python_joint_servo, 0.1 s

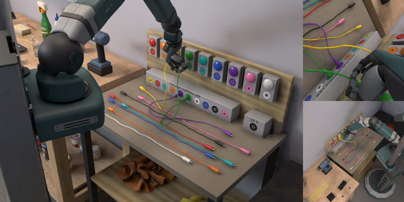R joints -33 55 81 23 -81, 606 319 1011, 48 -40 -78, -15 84 -52, 0, tips 17 37 106, 20 53 109, 7 45 63. Torso joints 824. Base. Camera -62 -852 1656, 35 79 -51, 91 -41 -1
arm.servo_j([-0.577, 0.963, 1.422, 0.407, -1.406])
arm.gripper.move(0.000)
arm.move_thumb(0.017, 0.037, 0.106)
arm.move_index(0.020, 0.053, 0.109)
arm.move_middle(0.007, 0.045, 0.063)
torso.move(0.824)
base.move(0.000, 0.000, 0.000)

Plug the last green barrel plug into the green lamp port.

arm.servo_j([-0.576, 0.990, 1.364, 0.473, -1.388])
arm.move_thumb(0.018, 0.042, 0.104)
arm.move_index(0.020, 0.047, 0.106)
